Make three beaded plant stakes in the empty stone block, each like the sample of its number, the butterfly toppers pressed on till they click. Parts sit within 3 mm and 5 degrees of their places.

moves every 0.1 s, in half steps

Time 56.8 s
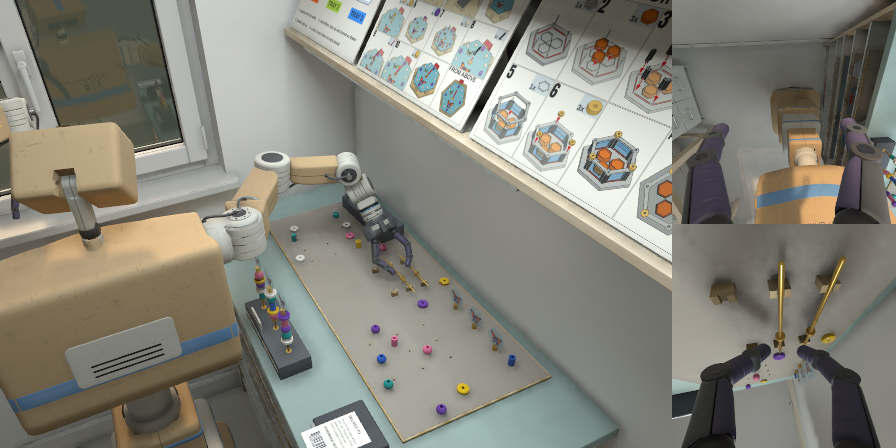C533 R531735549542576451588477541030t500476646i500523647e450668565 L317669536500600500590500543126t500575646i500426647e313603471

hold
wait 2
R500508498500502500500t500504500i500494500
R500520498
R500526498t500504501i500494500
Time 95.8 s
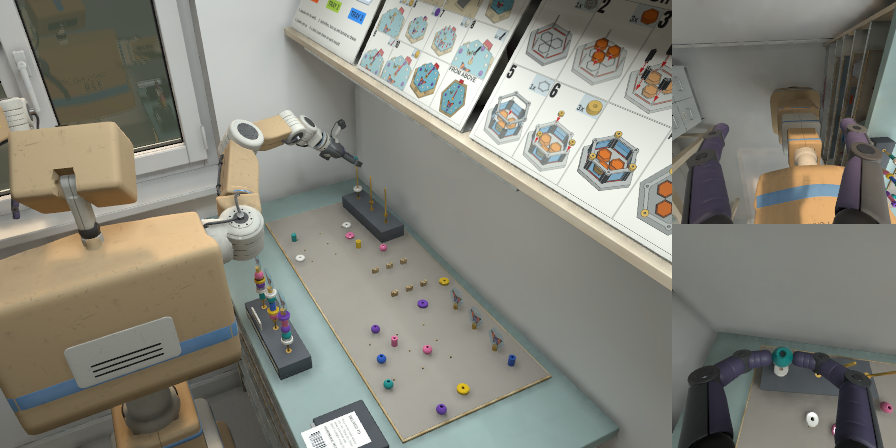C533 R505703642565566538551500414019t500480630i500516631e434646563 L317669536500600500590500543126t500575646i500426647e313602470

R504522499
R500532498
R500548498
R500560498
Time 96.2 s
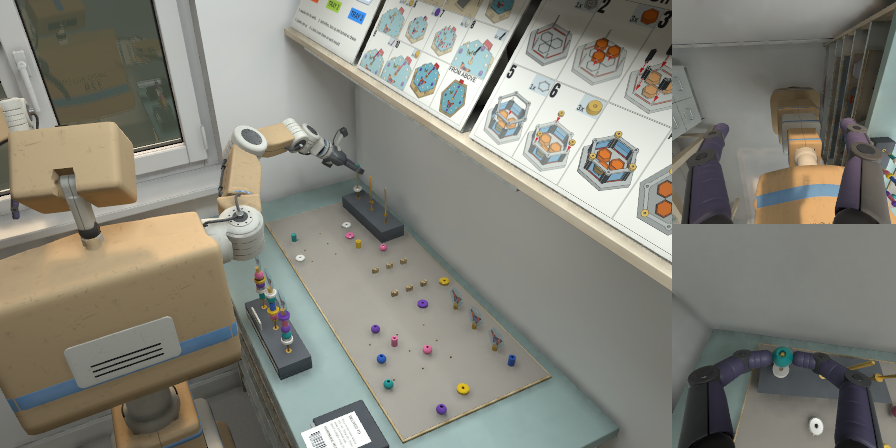C533 R506711643565566538551500414019t500480630i500516631e435652564 L316669536500600500590500543126t500575646i500426647e313602470

R500562498
R500558498
R498540498
R499522496
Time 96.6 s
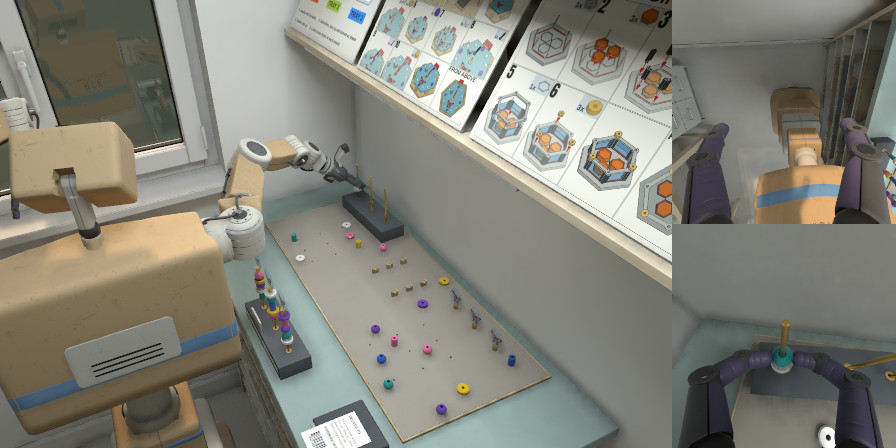C533 R507724643565566538551500414019t500480630i500516631e436660565 L317669536500600500590500543126t500575646i500426647e313602470

R499506496
hold
hold
R499496496
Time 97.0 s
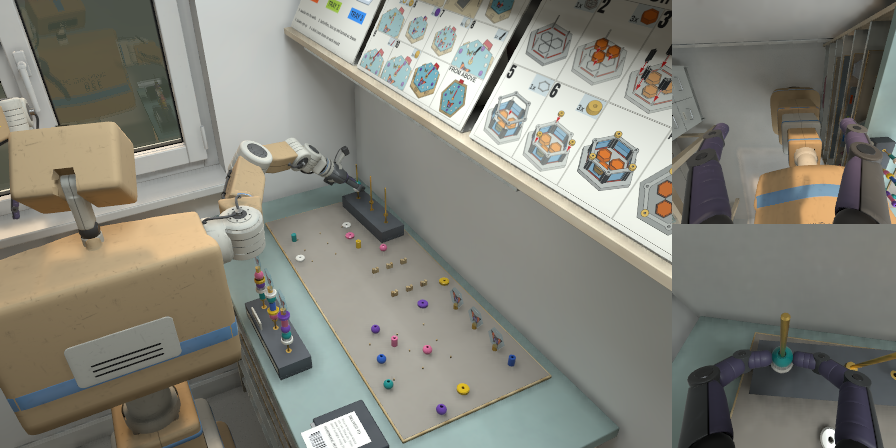C533 R507725643565566539551500414019t500480630i500516631e437661565 L317669536500600500590500543126t500575646i500426647e313602470

Rt500501500i500498499
Rt500501500i500499500
R499498496t500499500i500501500
Rt500497500i500503500
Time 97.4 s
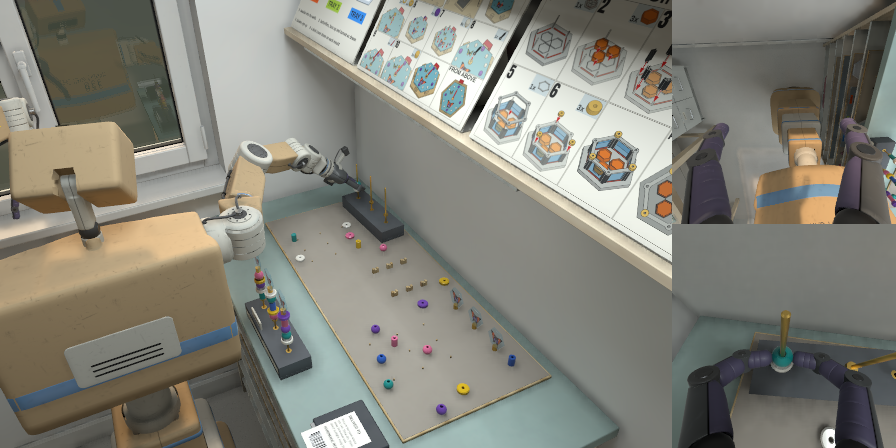C533 R507726643565566539551500414021t500479631i500516632e437661565 L317669536500600500590500543126t500575646i500426647e313602470

R499496496t500494500i500505500
Rt500487500i500514499
Rt500492500
Ri500509499
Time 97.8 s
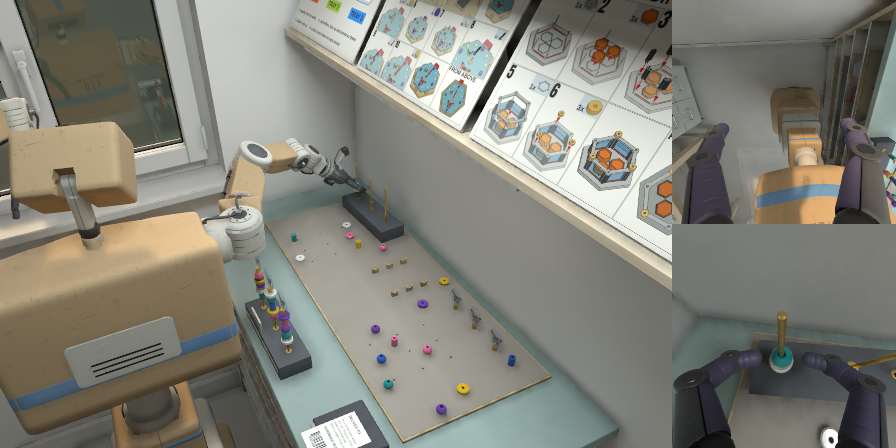C533 R507726643565566539551500414043t500468631i500528631e437661565 L317669536500600500590500543126t500575646i500426647e313602470

R495494495
R482484487t500501500i500501500
R470474475500500502500
R470470452497504504500
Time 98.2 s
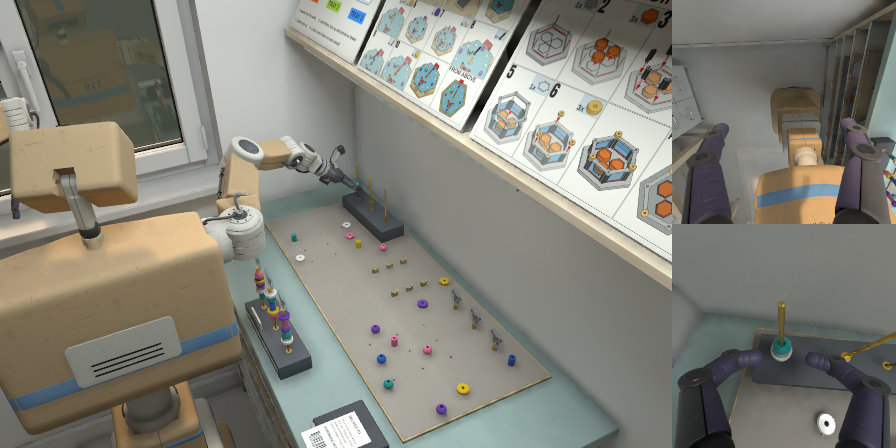C533 R503723641564566539552500414044t500469631i500530631e432658565 L317669536500600500590500543126t500575646i500426647e313602470

R480472430497508508500e458448485
R500482415494514511500e480448486
R522494404492518513500e500456490
R537500399491520515500
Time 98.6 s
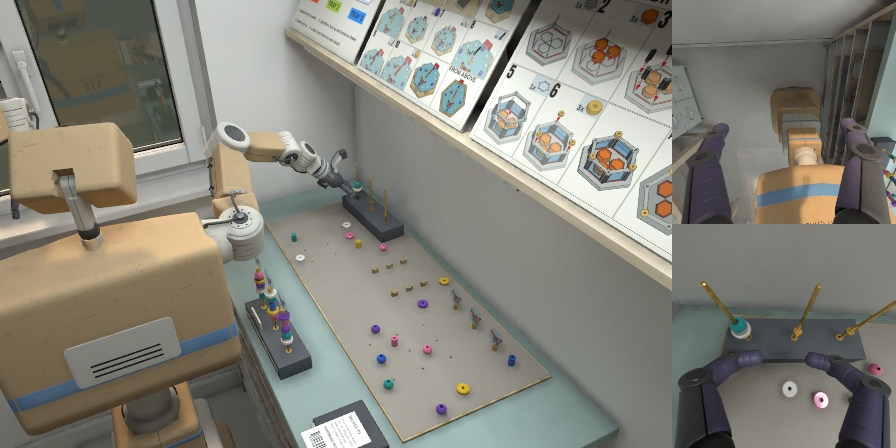C533 R504720621562573529542500409044t500469631i500530631e425646561 L317669536500600500590500543126t500575646i500426647e313602470

R544502398491520517500
R544502398491520519500
R544502394493522519500
R542502394495522519500e548466494
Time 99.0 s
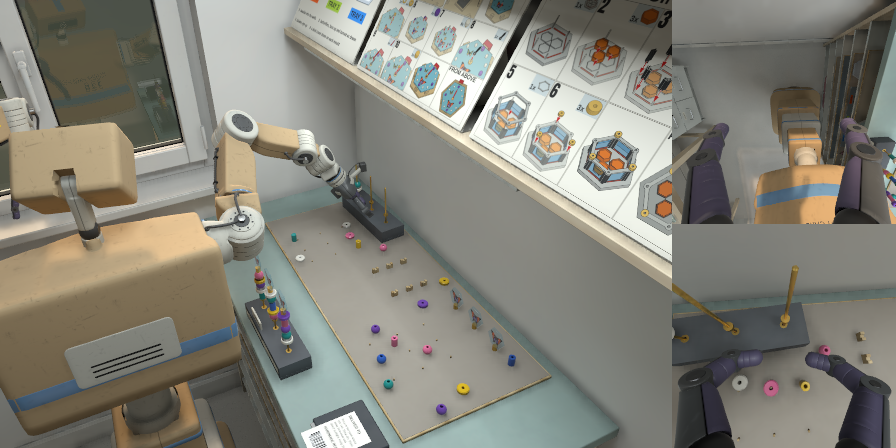C533 R513722598555582516528501404044t500469631i500530631e431638560 L317669536500600500590500543126t500575646i500426647e313603470

R542502398495520517500e552468493
R542504398495520515500e554472491
R540504395495522515500
R538502395496520513500
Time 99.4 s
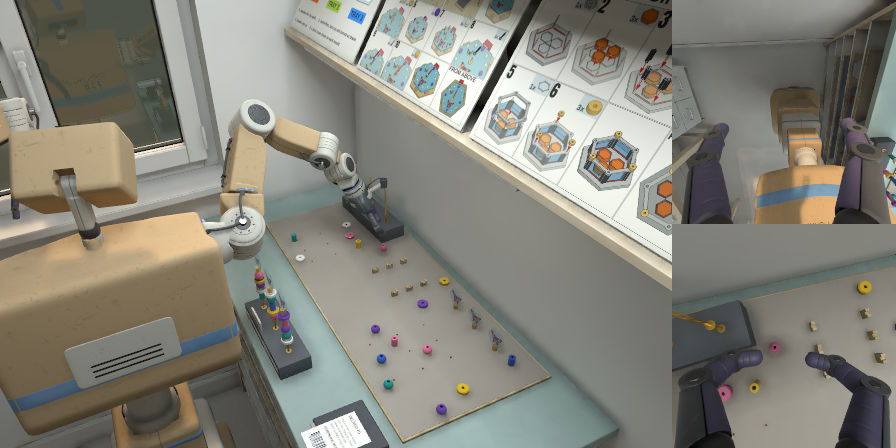C533 R522724576546589506513500401044t500469631i500530631e443631557 L317669536500600500590500543126t500575646i500426647e313602470

R537502393498520512500
R535504392498522510500
R532504394498520510500e558488483
R532502394499520508500e560488480
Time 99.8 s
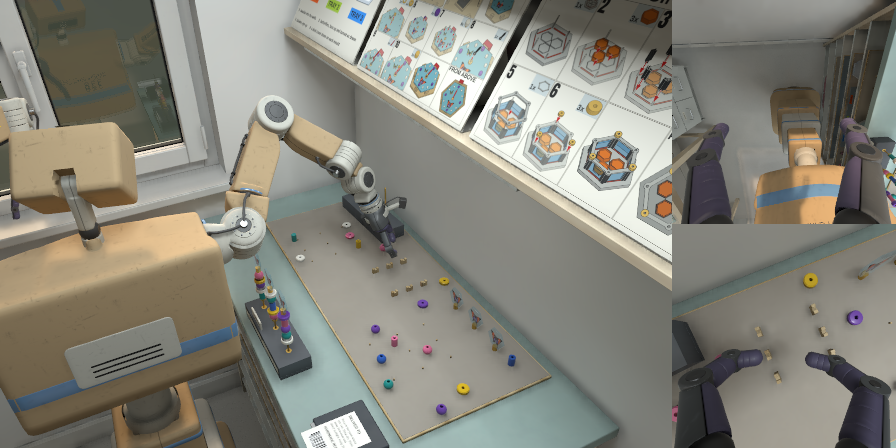C533 R529725553539592499498500400044t500469631i500530631e455628554 L317669536500600500590500543126t500575646i500426647e313602470

R530502394499520506500e556492481
R526504393500520502500e552498482
R525504391500520500500
R523502388500522500500
